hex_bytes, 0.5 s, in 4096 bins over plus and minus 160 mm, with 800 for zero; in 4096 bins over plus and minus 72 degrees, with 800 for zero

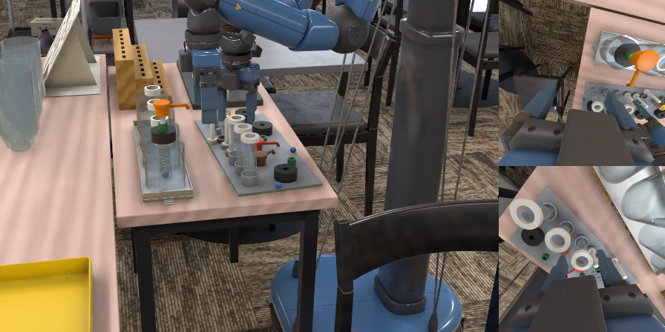R -26 573 1466, 0 100 0, -95 0 31, 58. L -83 476 1267, 0 100 0, -20 0 98, 94. Base. Camera 697, 0 43 90, 100 -1 0

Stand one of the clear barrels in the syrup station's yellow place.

8008008008008008009DF800800800800800800620800800800
